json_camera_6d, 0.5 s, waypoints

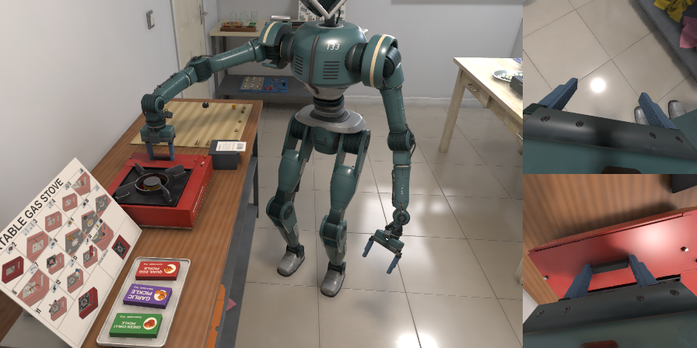R -363 -62 1453, 2 84 53, 100 3 -8, 66. L 464 355 1592, -41 90 16, -61 -40 69, 110. Base. Camera 1618, -1 -85 -53
{"right": {"position": [-0.363, -0.062, 1.453], "rotation": [0.089, -0.534, 0.841, 0.996, 0.034, -0.084], "gripper": 0.066}, "left": {"position": [0.464, 0.355, 1.592], "rotation": [-0.683, -0.181, -0.708, -0.607, -0.399, 0.687], "gripper": 0.110}, "base": [0.000, 0.000, 0.000]}

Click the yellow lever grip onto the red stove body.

{"right": {"position": [-0.322, -0.100, 1.472], "rotation": [0.098, -0.532, 0.841, 0.995, 0.041, -0.090], "gripper": 0.066}, "left": {"position": [0.464, 0.355, 1.592], "rotation": [-0.683, -0.181, -0.708, -0.607, -0.399, 0.687], "gripper": 0.110}, "base": [0.000, 0.000, 0.000]}
